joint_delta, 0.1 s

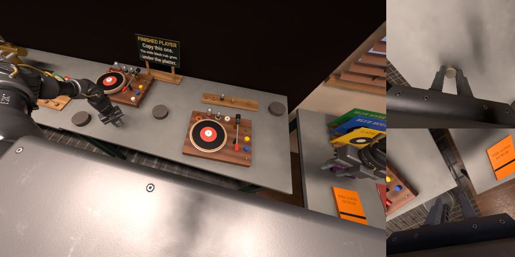R joints 109 72 -120 132 -77 -3 -15, 348 -430 252, 0 1 -100, -29 -96 0, 38. L joints 72 58 -124 73 -41 4 -21, 432 567 18, 0 1 -100, 77 -64 -1, 25. Torso joints 874. Base. Camera 114 16 752, 47 12 -87, 25 -97 0

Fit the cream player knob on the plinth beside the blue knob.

R501501500501500500499500 L530517502549474477500475 B500500500
